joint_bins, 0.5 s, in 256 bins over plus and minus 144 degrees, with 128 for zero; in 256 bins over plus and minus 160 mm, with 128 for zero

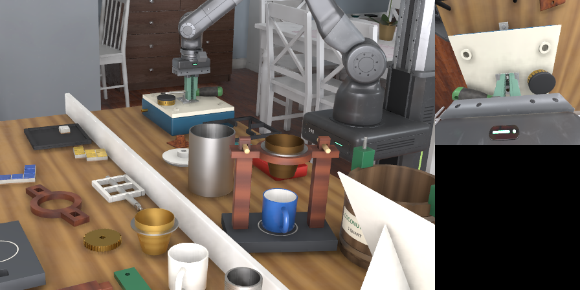R joints 35 46 85 -1 50 56, 444 -352 873, -1 0 -100, 100 -1 -1, 8. Torso joints 453. Base. Camera 1314 1323 1403, -47 -81 -34, -87 49 4

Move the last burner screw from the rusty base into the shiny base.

128 128 128 128 128 128 0 128 128 128 128
